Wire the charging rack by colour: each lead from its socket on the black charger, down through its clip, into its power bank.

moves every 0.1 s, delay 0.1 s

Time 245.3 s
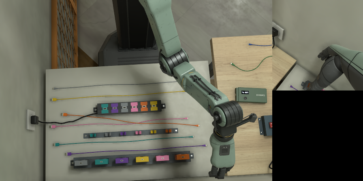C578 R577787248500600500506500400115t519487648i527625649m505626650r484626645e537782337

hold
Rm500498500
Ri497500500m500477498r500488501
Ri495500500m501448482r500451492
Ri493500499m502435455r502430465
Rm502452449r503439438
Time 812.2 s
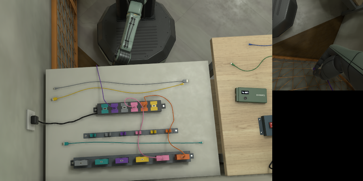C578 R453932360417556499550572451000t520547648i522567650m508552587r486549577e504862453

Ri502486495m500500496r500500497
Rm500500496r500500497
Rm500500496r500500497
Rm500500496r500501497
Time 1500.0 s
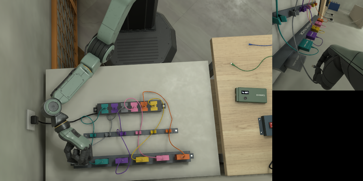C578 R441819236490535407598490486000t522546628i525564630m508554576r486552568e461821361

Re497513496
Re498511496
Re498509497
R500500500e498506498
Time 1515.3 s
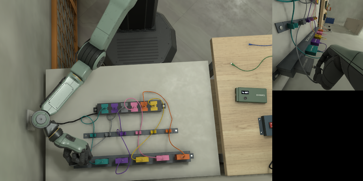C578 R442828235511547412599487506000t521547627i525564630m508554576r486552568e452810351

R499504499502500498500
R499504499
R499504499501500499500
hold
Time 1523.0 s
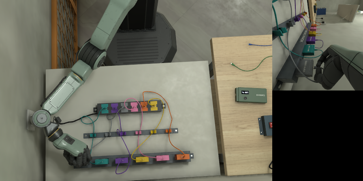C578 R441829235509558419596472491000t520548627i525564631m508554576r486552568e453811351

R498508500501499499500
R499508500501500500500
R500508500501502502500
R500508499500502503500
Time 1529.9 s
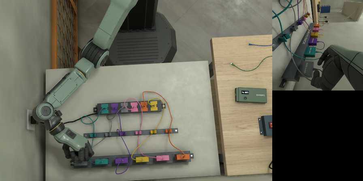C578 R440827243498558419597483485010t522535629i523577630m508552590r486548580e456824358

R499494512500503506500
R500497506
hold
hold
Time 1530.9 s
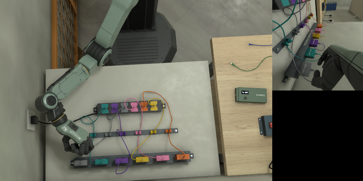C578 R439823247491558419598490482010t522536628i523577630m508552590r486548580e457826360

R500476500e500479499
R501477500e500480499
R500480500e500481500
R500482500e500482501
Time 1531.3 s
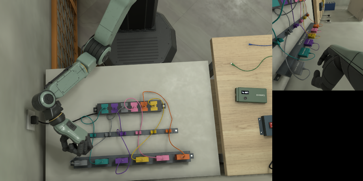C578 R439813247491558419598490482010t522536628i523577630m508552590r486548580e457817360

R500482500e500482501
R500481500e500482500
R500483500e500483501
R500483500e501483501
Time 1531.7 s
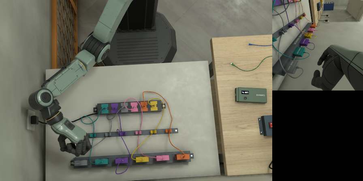C578 R439804248491558419598490482010t522536628i523577630m508552590r486548580e457808360

R500484500e501483501
R500488500e502484502
hold
hold
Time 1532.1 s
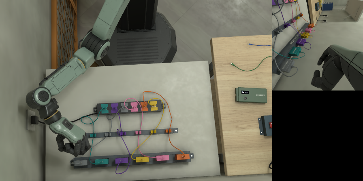C578 R439800248491558419598490482010t522536628i523577630m508552590r486548580e458802360

hold
hold
hold
R505503508502500499500
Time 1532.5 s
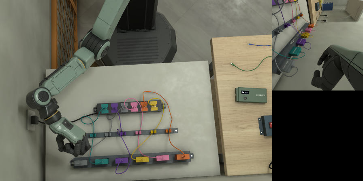C578 R440800248491558419598490482010t522536628i523577630m508552590r486548580e458802360

R511509518504501499500
R517515529506502498500
R521519537509502497500
R523520541510502497500
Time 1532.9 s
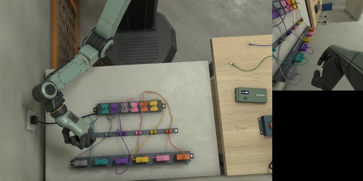C578 R447807262491567426597488478010t522536628i523577630m508552590r486548580e462812367

R524520542510502497500
R524522541510503496500
R524523540510503496500
R524521540511503497500
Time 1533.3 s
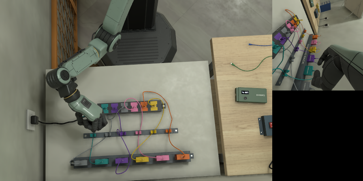C578 R457816278491576435595487472010t522536628i523577630m508552590r486548580e470823378

R525519542511503497500
R524518542510503497500
R524519541510503497500
R524525536511504496500
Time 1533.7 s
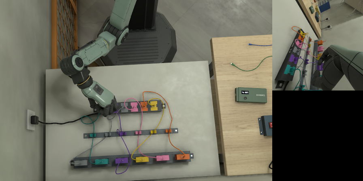C578 R468825297491585448593488465010t522536628i523577630m508552590r486548580e479832389

R523530530511504497500
R518528521509503498500
R512521512506502498500
R506511505503501499500
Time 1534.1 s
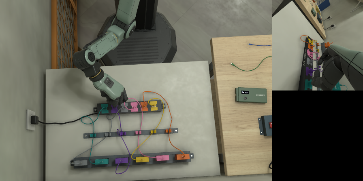C578 R476837308492591459591489459010t522536628i523577630m508552590r486548580e486836398

hold
hold
hold
hold
R501504496
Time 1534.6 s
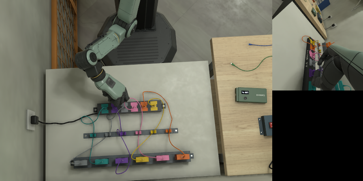C578 R476838308492591460590490459010t522536628i523577630m508552590r486548580e487837398

R502508492
R503511489
R502511487
R500509488
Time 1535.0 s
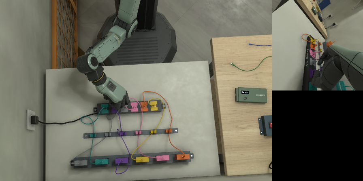C578 R477842302492591460590490459010t522536628i523577630m508552590r486548580e487836397

R498505490
R497503492
R497503492
R497503492
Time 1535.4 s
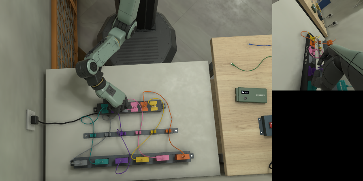C578 R476844299493591460591490459009t522536628i524576630m508552590r486548580e487836395

R497502493
hold
hold
hold
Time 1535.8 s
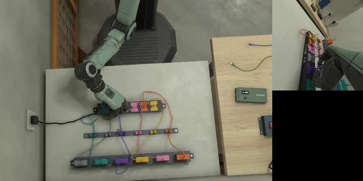C578 R475844298492591460590490459009t522536628i523576630m508552590r486548580e486835394

Rt500503500i500497500
Rt500504500i500496500
R500500501i500495500
Rt500503500i500495500
Ri500495500
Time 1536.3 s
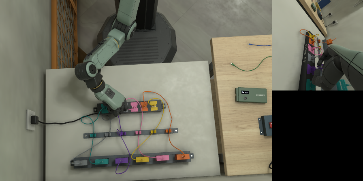C578 R476844298492591460590490459004t522540629i524573631m508552590r486548580e486835394

R499501500i500499499
Rt500503500i500500499
Rt500503500
Rt500504500
Rt500504500
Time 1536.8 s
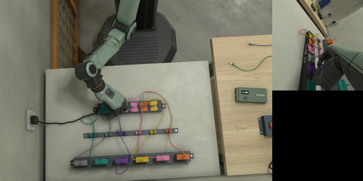C578 R475844298492591460590490459000t522544629i524574631m508552590r486548580e486835394

hold
Rt500503500i500499500
Rt501501499i501497499
Rt501507496i501491496m500500497r500501497
Rt502512493i503486493m500499496r500500496
Rt502514492i503486493
Rm500500496r500500497
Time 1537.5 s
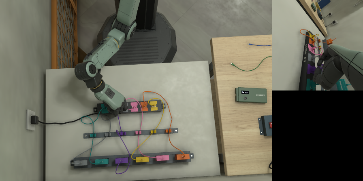C578 R475844298492591460590490459000t522545629i525570629m508552586r486548577e486835394

Ri501490496m500500496r500500497
Rt504514492m500500496r500500497
Rt504515492i501493499m500500496r500501497
Rm500500496r500501497
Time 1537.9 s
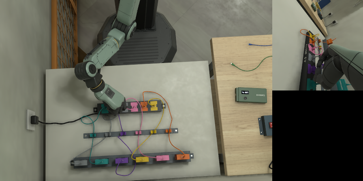C578 R475844298492591460590490459000t521546629i526564626m508552582r486548573e486835395

Rm500500496r500501497
Rt503516492i500493498m500501497r500501497
Rt503516491m500501498
Rm500502498r500501498
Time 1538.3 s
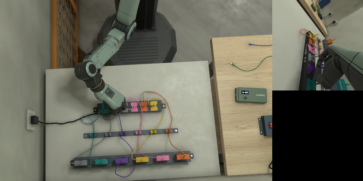C578 R475844298492591460590490459000t521547629i526564627m508552577r486550569e486835395

R502500498i502492497r500502498
R502501498
R502502498i501492497
R502503498t503516491
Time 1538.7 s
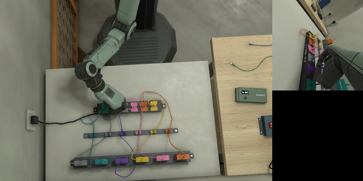C578 R475844298492591460590490459000t522547629i527563627m508554576r486552567e486835395

R502504498
R502505498
hold
R501505498
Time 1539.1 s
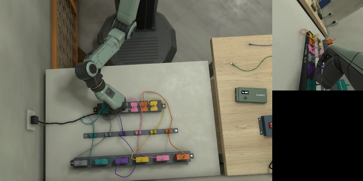C578 R476844298492591460590490459000t521547629i526563627m508554576r486552567e486835395

hold
hold
R501505498501500499500
R501507497500500499500
R501508497500500498500
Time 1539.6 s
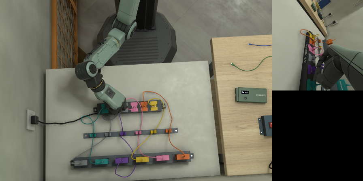C578 R475844298493591460590489459000t521547629i526563626m508554576r486552567e486835395

R501509497500500498500
R500509496
R501510496500500499500
hold
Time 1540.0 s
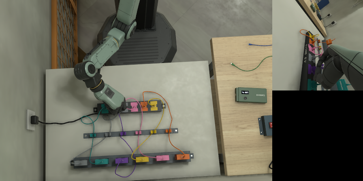C578 R475845298495591459590487459000t521547628i526564626m508554576r486552567e486835395

hold
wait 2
R501510496
R501511495
R501512494
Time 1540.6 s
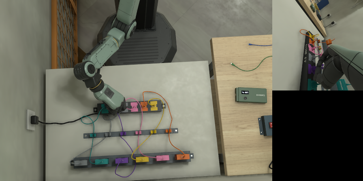C578 R475845298495591459590486459000t521547628i526564626m508554576r486552567e486835395

R501512494
R501512495
R501512496
R502512497
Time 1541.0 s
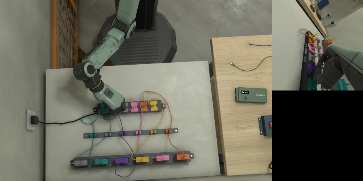C578 R475845298495591458590486459000t522547628i526564625m508554576r486552567e486835395

hold
hold
R503512496
hold
R502512496
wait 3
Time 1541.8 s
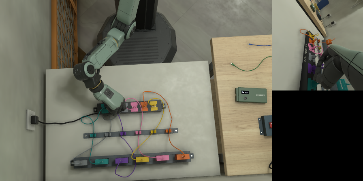C578 R475845298495591458590486459000t522547627i526564625m508554576r486552567e486835395

hold
hold
R503513496
hold
R503514496
hold
hold
hold
R503515497
hold
hold
R504514496
hold
R503514496
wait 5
R503515496
R502515496
R501515496
hold
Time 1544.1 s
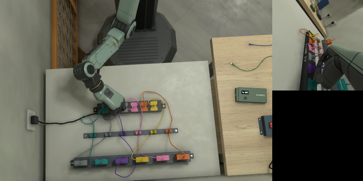C578 R475845297495591458590486459000t522548627i526564624m508554576r486552567e486835395

R501515496
R501515497
Ri501492500
hold
R502515497
hold
hold
R502515496
hold
R501515497
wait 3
R502516496504501506500
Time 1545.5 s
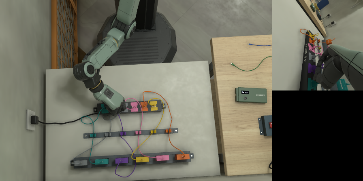C578 R475845297495591458590486459000t522548627i526564625m508554576r486552567e486835395

R502516496506501511500
R501516497505500508500
R501516497
hold
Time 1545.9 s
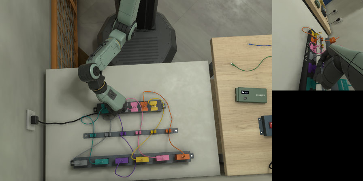C578 R475845297485592463591498458000t522548627i526564624m508554576r486552567e487835393

hold
hold
hold
R500517496
hold
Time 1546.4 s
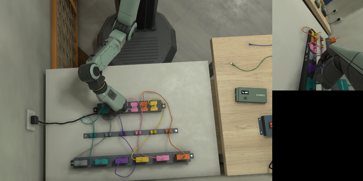C578 R475845297485592463591498459000t522548627i526564624m508554576r486552567e487835393

hold
R499517497
R500517498
hold
hold
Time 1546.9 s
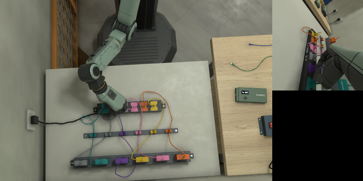C578 R475845298485592463591498458000t522548627i526564624m508554576r486552567e487835393

R501517497
hold
hold
R500517497
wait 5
R500517496
hold
R499518496
hold
R498518497
R499518499
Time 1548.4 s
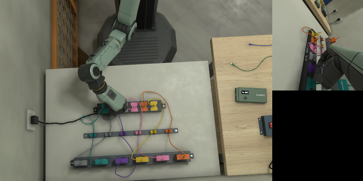C578 R475845297485592463591498459000t522548627i526564624m508554576r486552567e487835393

R500518499
R501518498
R502518497
R501518497
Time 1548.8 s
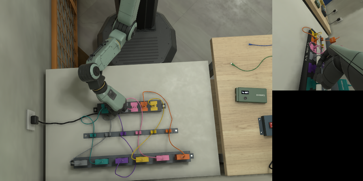C578 R475845298485592463591498458000t521548627i526564624m508554576r486552567e487835393

R500517496
R500517497
hold
hold
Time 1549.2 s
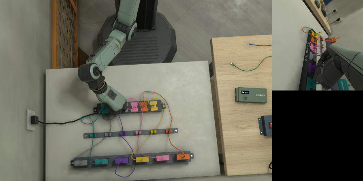C578 R475845298485592463591498459000t521548627i526564624m508554576r486552567e487835393

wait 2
R500515498
R500513498
R500510498
R500507499
R500504499t503513494i501494500
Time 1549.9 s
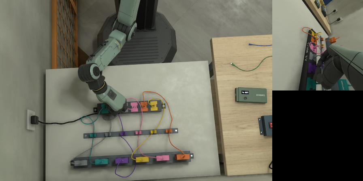C578 R475845298485592463591498458000t521548628i526564625m508554576r486552567e487835393

R500503499t502510496i500496501m500500501r500499501
Rt502509496i500497501m500499502r500499502
Rm500499503r500499503
R499504498t503510495
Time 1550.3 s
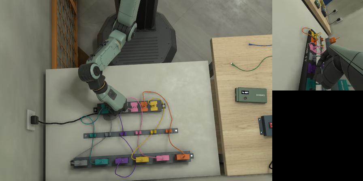C578 R475845298485592464591498458000t521547629i526564626m508553577r486551569e487835393

Rt503511495i501496500
Rt503512494i501495500
hold
Rt503512493
Ri500494499
R499504499t502507496i499498501m500500502r500499502
R499503499t501496499i498507503m500500507r500499506
Rt501489501i498512504r500497508
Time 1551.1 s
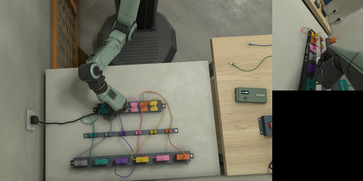C578 R475845298485592464591498458000t521547629i526564626m508553580r486550571e487835393

Rt502488500i498514504m500500504r500498508
Ri498513505m499500503
Rt500497500i498509503m499500503
Ri499506502m500500504
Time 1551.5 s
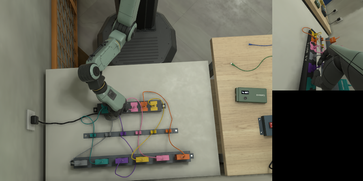C578 R475845298485592464591498458010t523536628i524577631m508553586r486548580e487835393

hold
Ri500501501
hold
Ri500499500
Ri500498499
Ri500498499
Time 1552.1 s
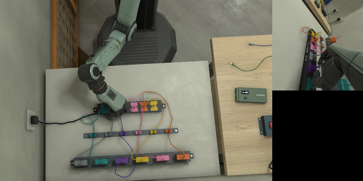C578 R475845298485592464591498458011t522536629i523579632m508553589r486548580e487835393

R500500501i500498499
R501500502i500498499
R501499505i500498499
R501498509i500498499
R501496513499500499500
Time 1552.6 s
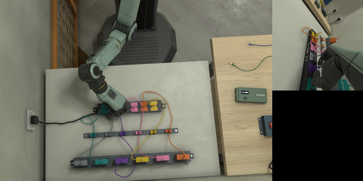C578 R475845299485592464591498458010t522536629i523577631m508553589r486548580e487835394

R500494517499500498500
R499493521499500497500i500499500
R498492523498500496500
R498492520498500496500
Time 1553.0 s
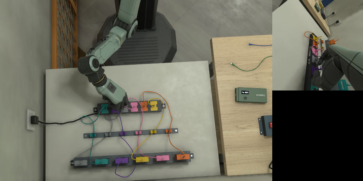C578 R475842307488592462591494458009t522536629i524576630m508553589r486548580e488837400

R498495514499500497500i500501500
R499497507500500498500
hold
R500500500
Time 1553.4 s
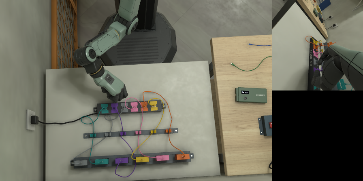C578 R475840313492591460590490458009t522536629i524577630m508553589r486548580e488838402

hold
hold
R504498500
R509495501
R517492501
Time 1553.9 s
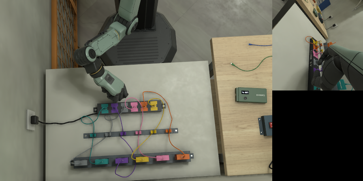C578 R476839313492592461590490458010t522536629i524577630m508553589r486548580e488838402

R523490499
R527492497
R530495495
R530497494
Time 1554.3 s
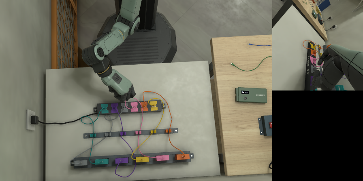C578 R486836312492592461590490458010t522536629i524577630m508553589r486548580e492838402

R527498494
R520500495
R513500497
R506500499
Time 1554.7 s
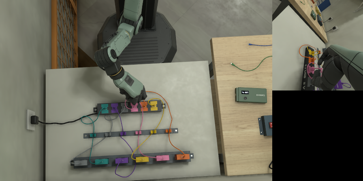C578 R497835309492592461590490458010t522536629i524577630m508553589r486548580e495839402

hold
R500500500
hold
hold
R500502497
